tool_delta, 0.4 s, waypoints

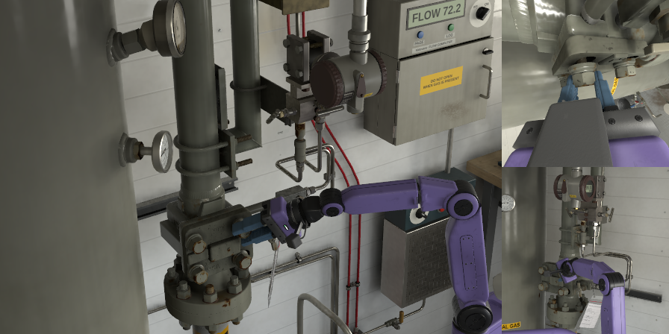R -48 973 1575, -89 42 14, 45 85 26, 31. Camera 2285, -1 46 89, 100 3 0

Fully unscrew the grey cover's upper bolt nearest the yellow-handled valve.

R497505509489500491491
